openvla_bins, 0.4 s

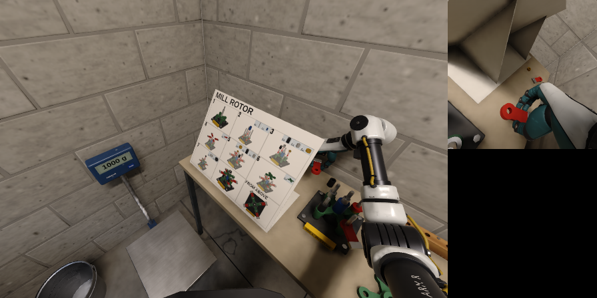R 367 60 692, 2 74 67, -80 -39 46, 23, tips 16 26 124, 24 63 125, 6 66 125, -10 42 58, -22 41 53. Base. Camera 622, 0 -74 -67

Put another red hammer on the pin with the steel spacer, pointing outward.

140 135 66 128 83 87 22 128 128 128 128 128 128 128 128 128 128 128 128 128 128 128 128 128 128
